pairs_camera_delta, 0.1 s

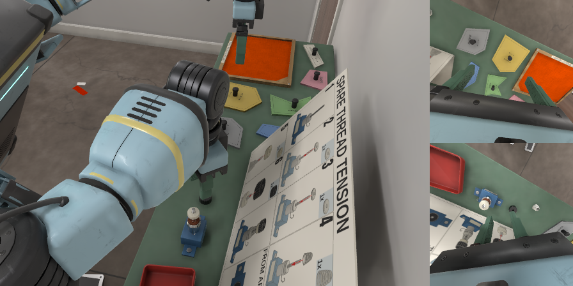R -27 73 636, -2 71 70, -45 -63 63, 37. L 63 -238 861, -3 72 69, 6 -69 72, 110. Camera 602, 3 -72 -69

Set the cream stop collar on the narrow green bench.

R: position x=-9 y=+16 z=-33 rotation rx=-0.1 ry=-0.1 rz=+0.2 | L: position x=+0 y=+0 z=+0
